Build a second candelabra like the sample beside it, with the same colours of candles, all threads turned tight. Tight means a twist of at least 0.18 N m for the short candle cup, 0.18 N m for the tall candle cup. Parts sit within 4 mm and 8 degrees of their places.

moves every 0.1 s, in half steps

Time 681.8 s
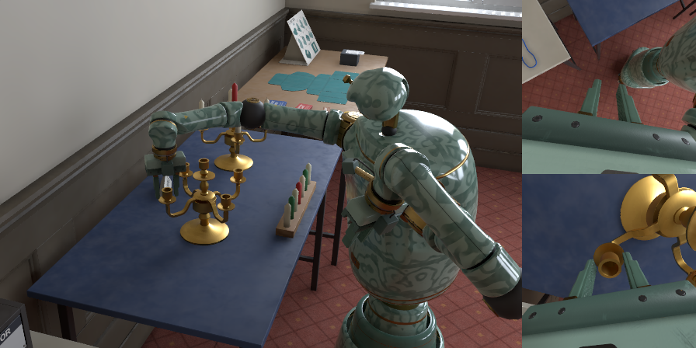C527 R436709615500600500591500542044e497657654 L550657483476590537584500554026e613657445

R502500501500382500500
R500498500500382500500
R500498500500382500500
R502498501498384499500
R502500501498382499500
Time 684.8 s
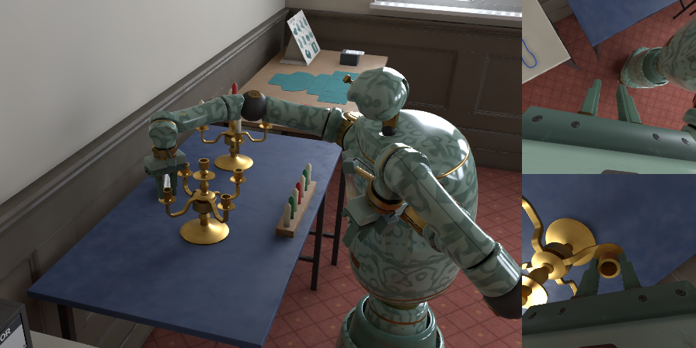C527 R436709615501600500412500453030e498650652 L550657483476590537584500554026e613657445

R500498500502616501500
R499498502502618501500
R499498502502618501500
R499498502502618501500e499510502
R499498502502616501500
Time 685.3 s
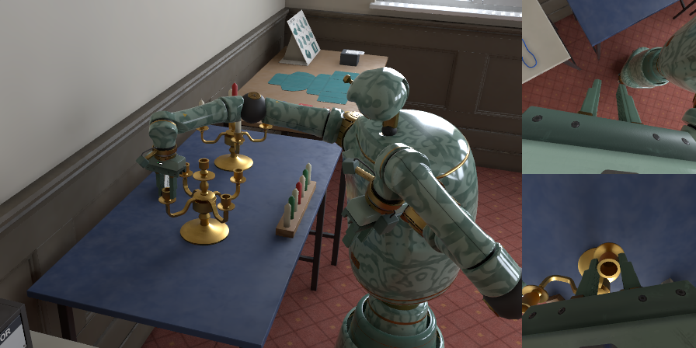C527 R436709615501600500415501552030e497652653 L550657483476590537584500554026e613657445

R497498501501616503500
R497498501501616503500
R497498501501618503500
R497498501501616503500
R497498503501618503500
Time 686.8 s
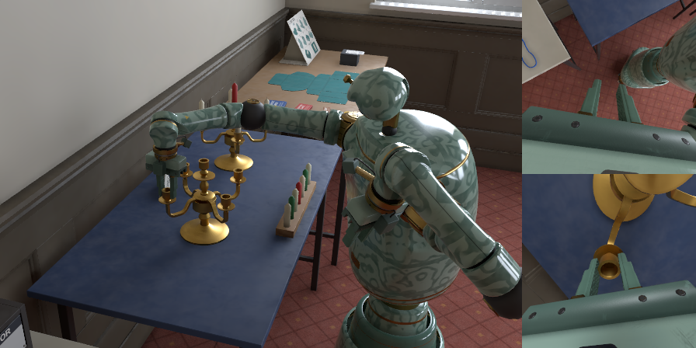C527 R437709615500600500587500451031e497658654 L550657483476590537584500554026e613657445

R498498499500582500500
R497498501500548500500
R498498504500526500500
R498498504500516500500
hold
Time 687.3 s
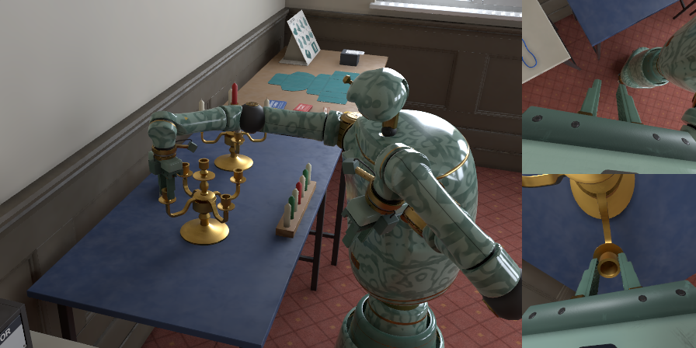C527 R436709615501600500566499425030e497660653 L550657483476590537584500554026e613657445

R499498502500504500500
hold
hold
R498498504502510501500
R498498504502518501500
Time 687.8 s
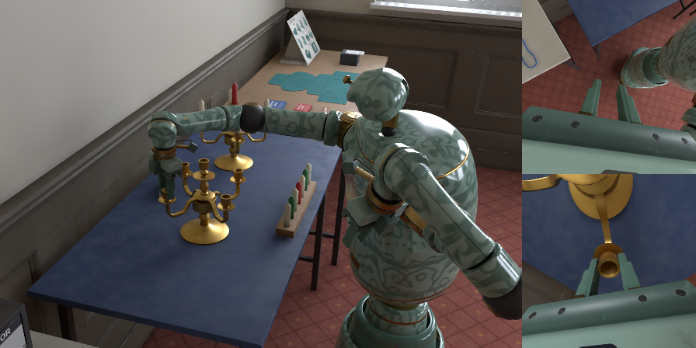C527 R436709615501600501562500421030e497660653 L550657483476590537584500554026e613657445

R498498504499518502500
R498498504499514502500
hold
hold
R499498502500504500518
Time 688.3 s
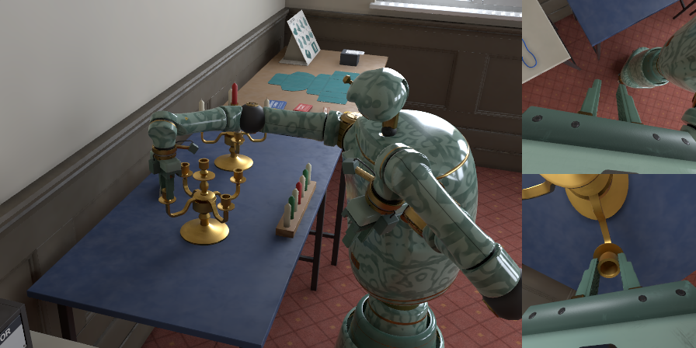C527 R436709615501600500556500417030e497660654 L550657483476590537584500554026e613657445

hold
hold
hold
hold
hold
R501470503
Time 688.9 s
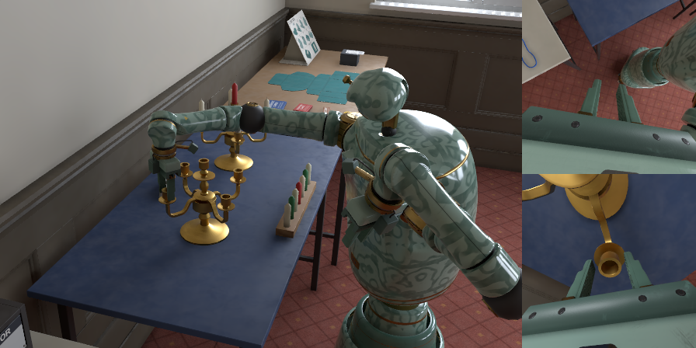C527 R436708615501600500555500417048e497660653 L550657483476590537584500554026e613657445

R506438505500498500495
R527416519498492504500
R551416534498484505500
R572420550495478506500
R586424558492474507500
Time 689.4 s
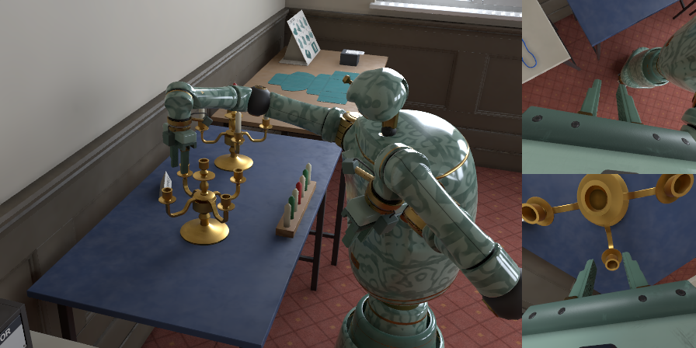C527 R447688623496600497565500424043e501651667 L550657483476590537584500554026e613657445

R596432561492470507500
R600438560493470506500
R604448562494470504500
R607456564492468503500
R612468564492468503500
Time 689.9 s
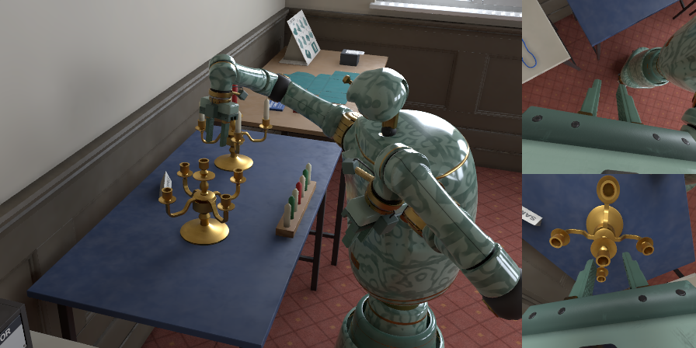C527 R474674639491599489583501444043e518648693 L550657483476590537584500554026e613657445

R615480565492468503500
R615492565493468501500
R615502565493468501500
R615516565494466499500
R614528564494466499500
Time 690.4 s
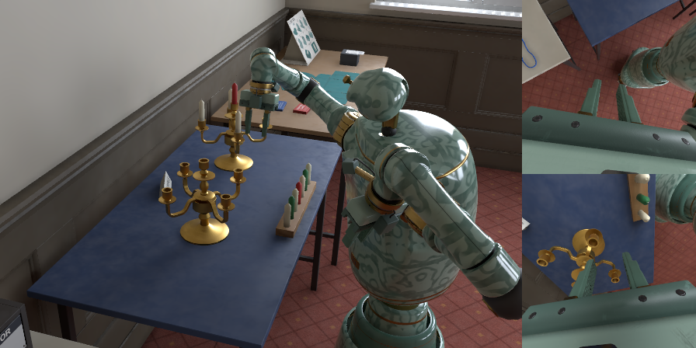C527 R503674655493598480595501470043e544656712 L550657483476590537584500554026e613657445

R609544565494466499500
R605556563494468499500
R599568562496468498500e641558513
R591576561496468498500e642554496
R581588558496468498500e644542482
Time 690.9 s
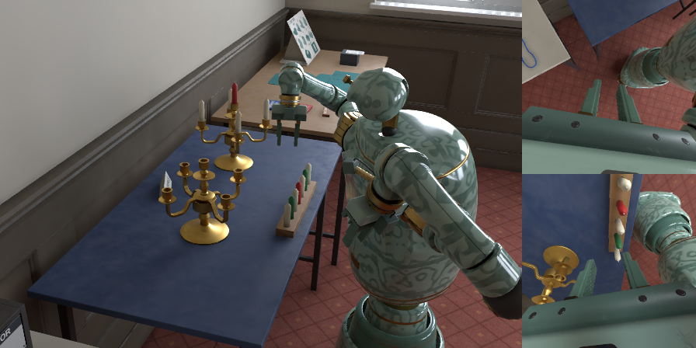C527 R528691671499596474600501499043e580671718 L550657483476590537584500554026e613657445

R571596556499470497500e639522473
R561602554501472498500e619512466
R550602549501474498500e590506466
R537588541500480500500
R524566530500486500500
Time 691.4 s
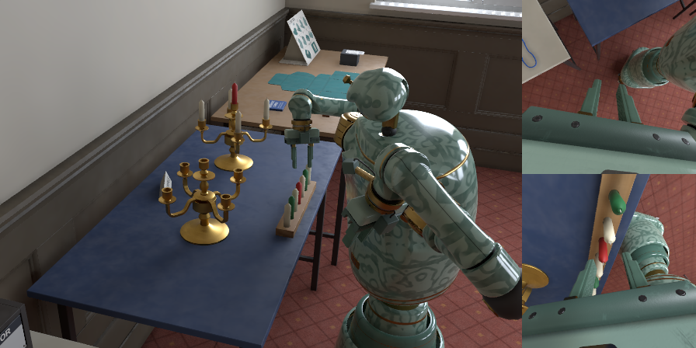C527 R542716683505596473598500521043e608675709 L550657483476590537584500554026e613657445

R512536517502492501500
hold
R500500500
hold
hold
hold
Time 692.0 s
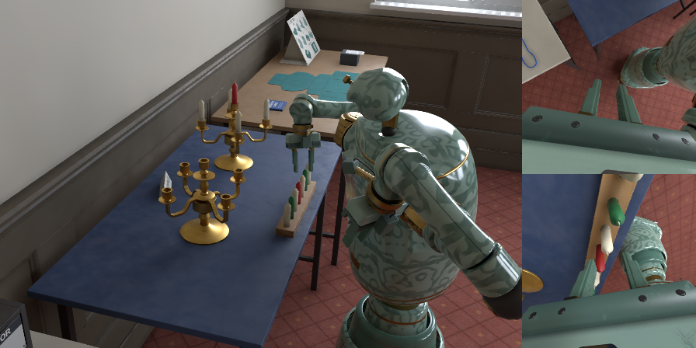C527 R543719684506596474597500523043e610675708 L550657483476590537584500554026e613657445

R500524500498500499500
R498550499e502522496
R500562500
R500558500
R503546499
